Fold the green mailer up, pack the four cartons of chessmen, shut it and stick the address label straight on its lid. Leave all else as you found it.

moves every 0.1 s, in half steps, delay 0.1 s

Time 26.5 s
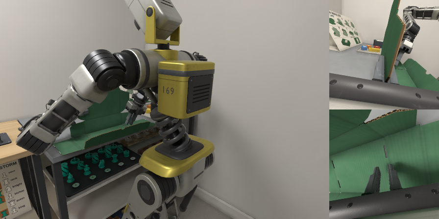C517 R453600501455589497566535567018e529515538 L404575479571489570571506430003e404567382

R524496570477496512500e571488493
R511496565481494508500e549512493
R510498561483494505500e541530494
R492500566484494504500e519542494
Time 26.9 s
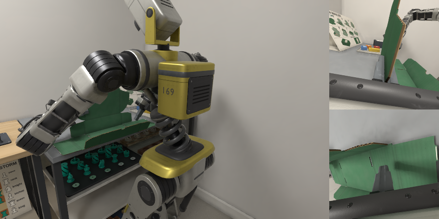C517 R459599516448583479560552560000e547514537 L404576479571489570571505430003e404567382

R456506577489496505500e476542504
R423512560485498511500e444548506
R405518506472498527500
R434518465470500532500
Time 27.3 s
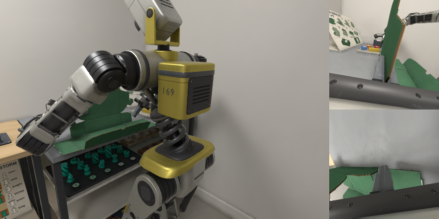C517 R451600530445578469556562555000e544523537 L404576479571489570571505430003e404567381

R496508452482500520500
R537494448
R545492441
R528494432
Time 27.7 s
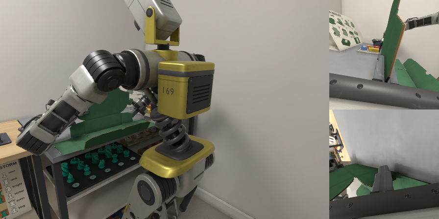C517 R447601522435563459545576546000e545532535 L404575479571489570571505429003e404567382

R506496426
R482498430
R462500438
R444500454
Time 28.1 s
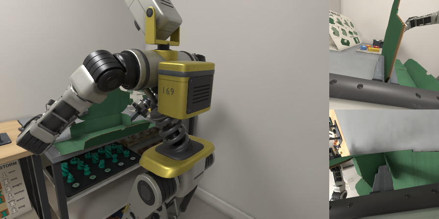C517 R448600507434563459545576546000e547529536 L404575479571489569570505429003e404567382

R432502476
R436504496
R455504506
R500502515
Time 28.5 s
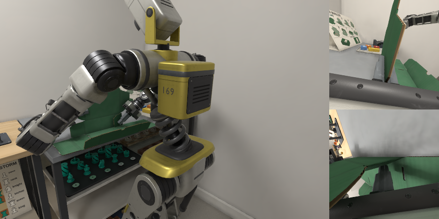C517 R436601501435563459545576546000e532529536 L404576479571489570570505429003e404567382

R561500527
R609498533499500498500
R626498533500498496500
R628498523502492488500
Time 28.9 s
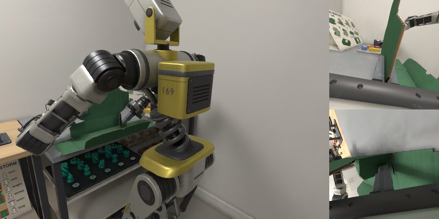C517 R442601505435564459546576546000e544530536 L404576479570489570571505430003e404567382

R633498508505484474500
R629498484505482470500
R617502452504486477500
R584508431501492487500
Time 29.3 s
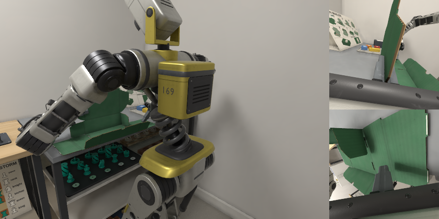C517 R470600509446572456551569551000e564523531 L404575479570489570571505430003e404567382

R531516422e506496498
R487516436
R459508463
R448496495
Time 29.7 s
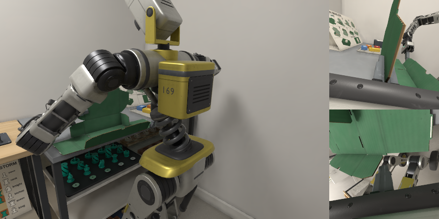C517 R482602493454577455554564554000e567522530 L404575479570489570571505430003e404567382

R441480524
R433474527
R428474508
R428480482
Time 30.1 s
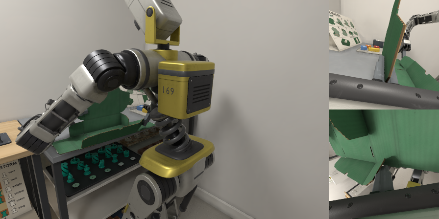C517 R473600495455577455554564554000e558523534 L403575479571489569570506429003e404567382

R437490457
R455502438e427498511
R479514427500500500500
R497516434
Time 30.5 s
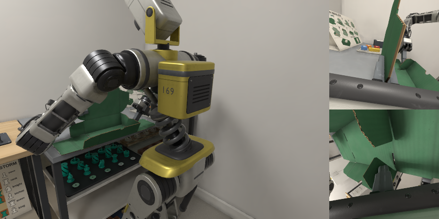C517 R458597487455577454554564554000e542522537 L404575479571489570571505429003e404567382

R507514454
R507508475
hold
R502494514
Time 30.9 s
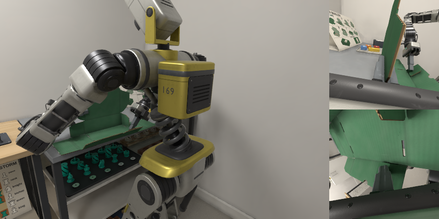C517 R458600477455577455554564555000e536524537 L404575479571489570570505429003e404567382

R498476553
R503462581504502500500
R514452581513502499500
R520458559524504495500e536460498
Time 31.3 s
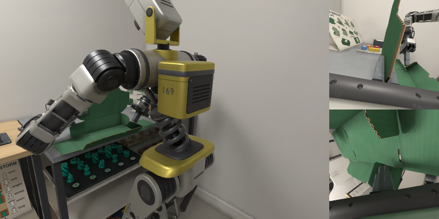C517 R458595487455577456554563555000e542520537 L404576479571489570571505429003e404567382

R509476533538508493500e494458500
R498488516549510493500
R493490509557512492500
R489488509565514491500
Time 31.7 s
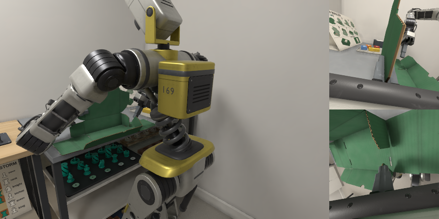C517 R461589495457588479560545566000e543513537 L404576479571489570571505429003e404567382

R486486508567516490500
R487486505565516491500e351486479
R493488503545510494500
R496494502519504499500
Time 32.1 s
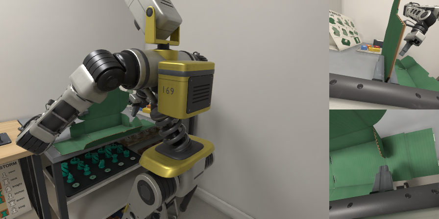C517 R458586497464589527569507572000e518510536 L404576479571489570571505429003e404567382

R501500502504502500500
hold
hold
R502502499499500498540
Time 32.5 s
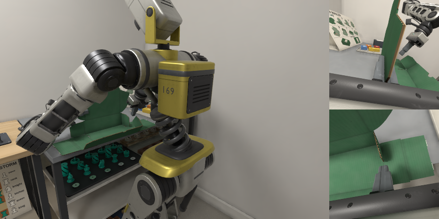C517 R458585497464586536571500571000e512510534 L404576479571489570571505429003e404567382

R502502499499500498540
R500500500500500500540
R498500501500500500520
hold
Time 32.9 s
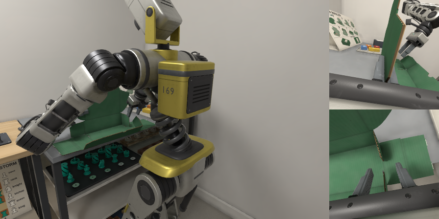C517 R458586497465587536571500571053e512510534 L404576479571489570571505429003e404567382

hold
R501502497
R505526491
R511556480
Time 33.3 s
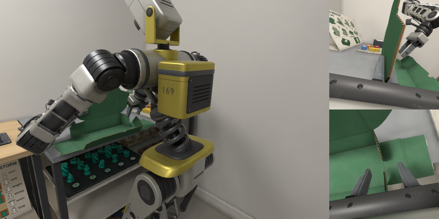C517 R458586497465587536571500571060e512510534 L404576479571489570571505429003e404567382

R511570480
R507570486e476550488
R497554499500502500500
R484534509
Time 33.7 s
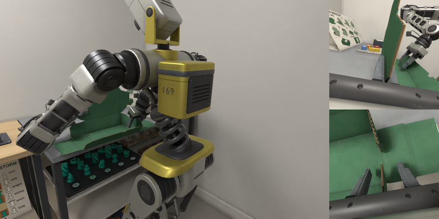C517 R460601493465587536571499571060e507520532 L404576479571489570571505429003e404567382

R475516519
R472506527
R472508531
R472510533
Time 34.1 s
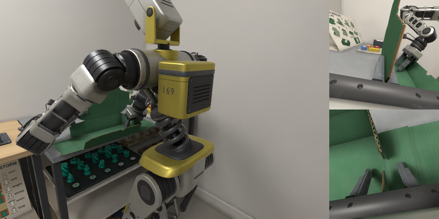C517 R454603497466587535571500570060e506521532 L404575479571489570571505429003e404567382

R475514530501500502500e497494499
R476518527e495500498
R486518519 L503508501491500499500
L506508498488502496500
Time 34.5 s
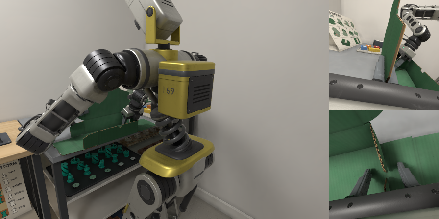C517 R450603501466588534571500570060e507519532 L404575479571489570571506429003e404567382

L507508497490502497500
hold
hold
R502514504506500504460
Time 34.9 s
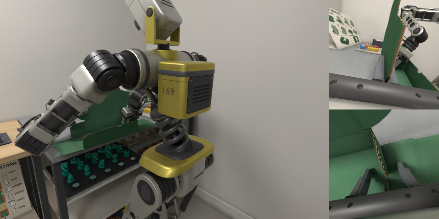C517 R449604502466588533571501571060e507519532 L404575478571489570570501429003e404567381

R502514504506500504460
R502514504506502504460
R502514506506502504480
R502514504
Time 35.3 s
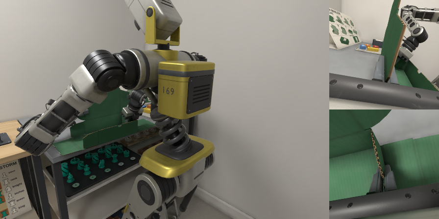C517 R449604502466588533571501570006e507519532 L404575478571489570570501429003e404567381

hold
L503508501494500500500
L499508507484500492500
L493510514472500479500
L488512518464502471500
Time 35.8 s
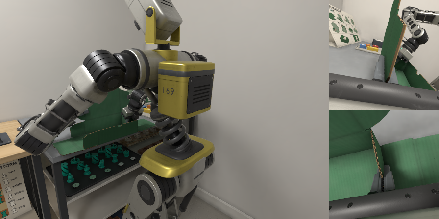C517 R449604502467588533571500570002e507519532 L404575479570489570570494429003e404567381

L488512518464502471500
L493510514473502481500
hold
hold
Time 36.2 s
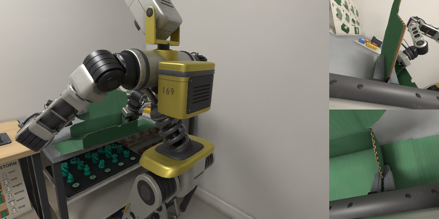C517 R449604502467588533572500570002e507519532 L402576482569489572566469432003e403565384

L501506502494500500500
hold
L501506502494500500514
L501506502494500500512
L497504499496500502500
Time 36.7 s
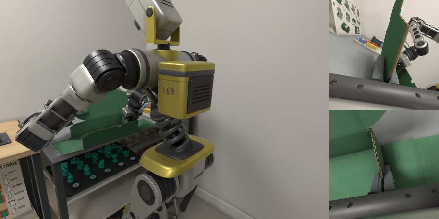C517 R449604502467588533572500570002e507519532 L402576482569490572566468432017e402565384

L468506470
L432510435497500499500
R501512502500498500500 L416514426487494495500
R500510500496500495500 L426518440471486488500
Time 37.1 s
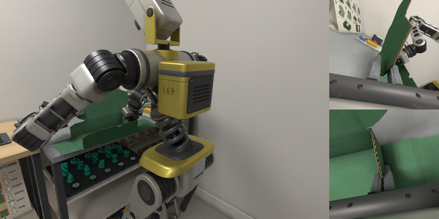C517 R449603502467588534572500570002e507519532 L396578475569492572566467432015e401564381

R502508499496498495500 L449520465455480484500
R502506499497496497500 L471522488442476480500
R502506499497494499500 L484524502439472477500e484460446
R501506497497492499500 L486526503438470476500
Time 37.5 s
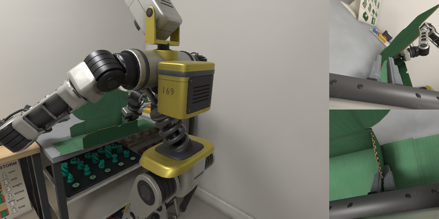C517 R449604502469590532571500571002e507519532 L384582467559508580569443456015e398558370

L489526505436472476500
L491528504436472476500
R502506499 L495528504437472478500
L500534504439472477500
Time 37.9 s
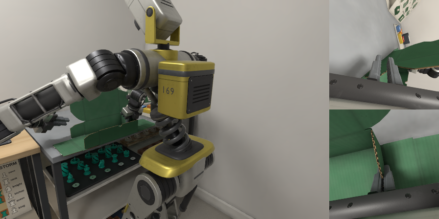C517 R449604502468590530569500573002e507518533 L382587468545538581561421502015e394548364

R502508499 L519548509447476481500
R502510499 L540566514459482484500
R502512499 L550552495477490490500
L549522462
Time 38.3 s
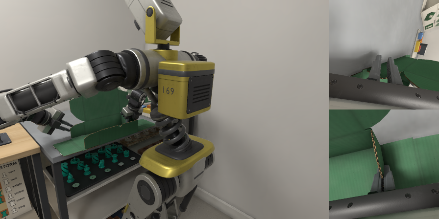C517 R449604502468590530569500573002e508518533 L385595469540560570548422540015e391543368

L553502450497498499500
L562498462
L570498486
L572498507
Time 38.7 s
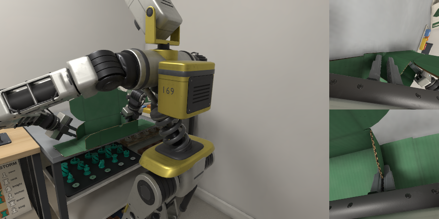C517 R449604502467590529567501574002e508518533 L398600461538563567544423547014e392541358

L567500531
L555500549
L533500564
L511500573
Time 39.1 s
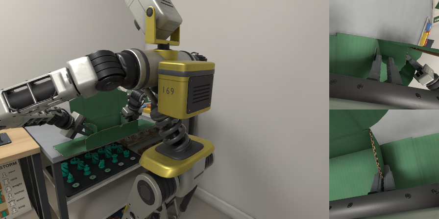C517 R449604502467590529568501574002e508518533 L410600465539563567544423547014e392542362

L498502557
L492502529
L480500472
L470498415
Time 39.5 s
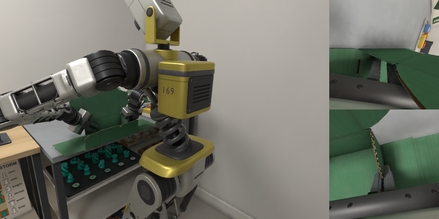C517 R449604502468590530569500573002e508518533 L413600478539563567544423547015e390545372

L467500382498502501500
L471498376494504500500
L485498374482512503500
L503498369469518504500
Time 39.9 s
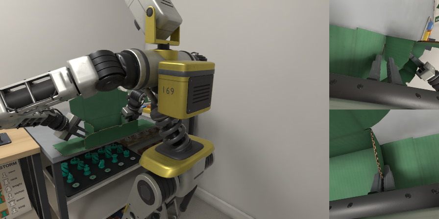C517 R449604502468590530569500573002e508518533 L406599456539565565545424548015e393538353

L532500379471516503500
L561504395481512501500
L576508443
L574506496
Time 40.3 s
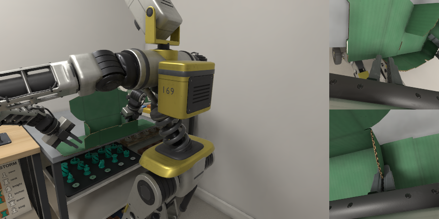C517 R449604502468590530569500573002e508518533 L413599430543576548552435555015e399527339

L549504534
L518502553e477528544
L482500561
L460498562
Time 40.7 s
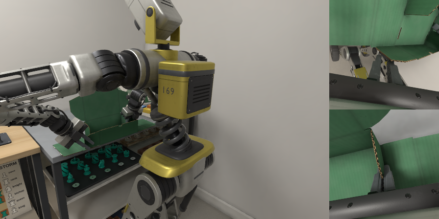C517 R449604502468590530569500573002e508518533 L423600434544576547552435555015e397530342

L468496569
R502512499500496500500 L489496578
L518498575
L542500565
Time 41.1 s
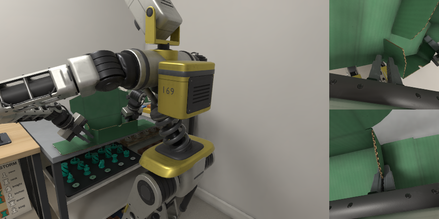C517 R449604502469590530570500572002e507518533 L418599449545576547552435555014e392536354

L561502544
L574502522
L560502504
L534502495
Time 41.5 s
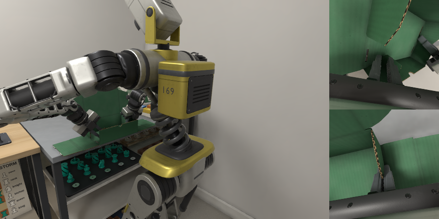C517 R449604502468590530568500573002e508518533 L427599458544576547553435555014e391541364

L513502495
hold
hold
L456488492498498501536
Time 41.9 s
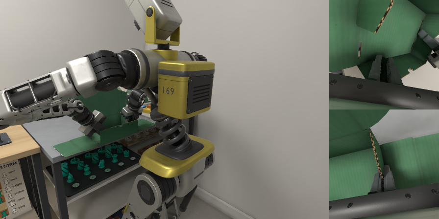C517 R449604502468590529567500574002e508518533 L434600458544576548552435555015e391542364

L411474484498496501500
L393472466
L404482444501498502500
L422498420499496509500
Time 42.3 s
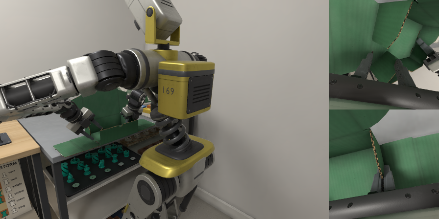C517 R449604502468590529568500574002e508518533 L420596454543577548551436557051e391537358

L439510404499492513500
L449516398498492516500
L451518397499492518500
L451520397498492516500
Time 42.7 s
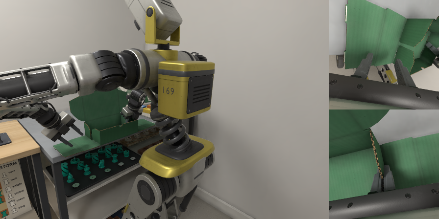C517 R449604502468590529568500574002e508518533 L405596434533580549554441560051e397527341

L451526401499492513500
L452548420499494509500
L458570444
L479584476502500499500
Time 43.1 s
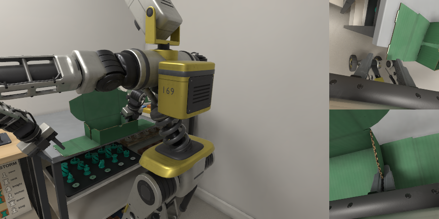C517 R449604502468590529568500573002e508518533 L395603414522583551556446563051e405518330

L504582505
L528556532501500497500
L541520546505500496500
L533476538510500492500
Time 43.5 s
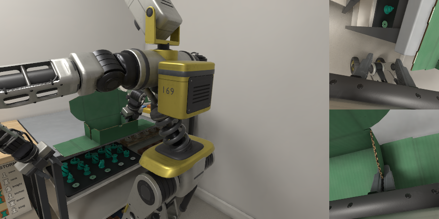C517 R449604502468590529568500573002e508518533 L395619414524582552556445562051e402526335

L521442526516500487500
L519428525519500483500
L524428527517500482500
L526432532515500485500
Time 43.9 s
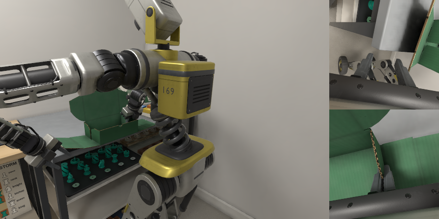C517 R449604502468590529568501573002e508518533 L400609420530574560550434556050e402524334

L528436536513500490500
L527444541510500492500
L528450547506500493500
L526456554
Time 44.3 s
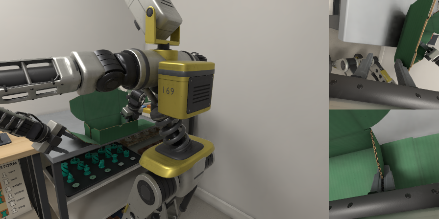C517 R449604502468590529568501573002e508518533 L406595427536565567544425549050e403521332

L527462560502500499500
L525472566502500499500e476520531
L524482568
L522490569
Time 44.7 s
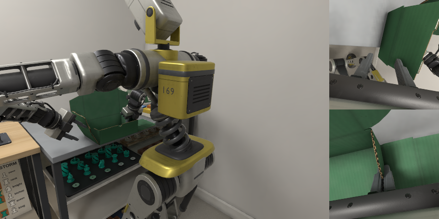C517 R449604502468590529568500573002e508518533 L412587440537563568543424548050e400524337

L523502566500498500500
L519514563502494504500
L518522553499492509500
L509528537492492518500
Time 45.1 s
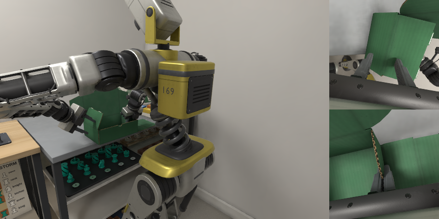C517 R449604502469590530569500572002e508518533 L417587454536564568543424548050e394531347

L503530523483490527500
L495530513478488535500
L487528512477488540500
L483526511475490540500e486520562
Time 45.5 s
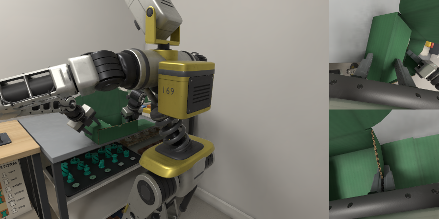C517 R449604502469590530569500572002e507518533 L419592459519575563553438558051e391535356

L483522511474490541500
L483522516472492542500
L482522520471496540500
L478524524471496540500
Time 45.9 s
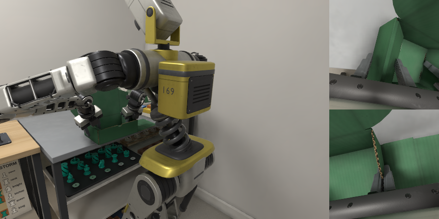C517 R449604502469590530569500572002e507518533 L416596462492587549563467570051e389540371

L476528527472498542500
L481522523479498532500
hold
L496504502
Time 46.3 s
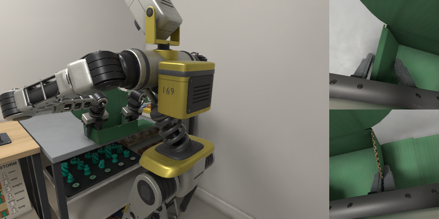C517 R449604502469590530569500573002e507518533 L412601467467588533567498574051e390544390

hold
hold
L497502499500500500460
L493502494500502500460
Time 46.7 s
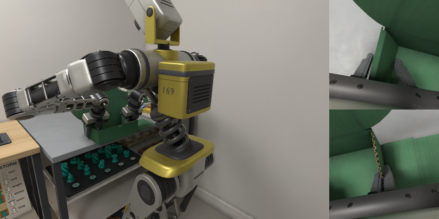C517 R449604502469590530569500573002e508518533 L412601468465588532567500574051e390544391

L489502489498504501460
L493502488498506501490
L493504488496504502490
L495504493496502502492
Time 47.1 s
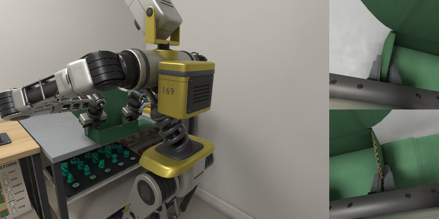C517 R449604502469590530569500573002e508518533 L409601465466588534569499573016e389543387

L495504498498500501494
L498504501499502498495
hold
hold
L497512499499500498508e498496501
